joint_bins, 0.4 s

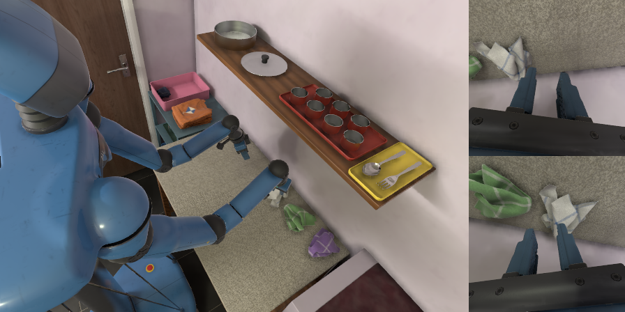R joints -9 34 77 3 -91 -17, 690 -104 180, 32 11 -94, -45 89 -5, 29. L joints -6 30 86 6 -93 -16, 674 133 189, 37 -14 -92, 39 92 2, 31. Torso joints 725. Base. Camera 106 -534 1147, 40 53 -75, 84 -53 7

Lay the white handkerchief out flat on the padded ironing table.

111 166 62 112 129 104 72 126 135 128 124 112 110 83 128 128 128 128
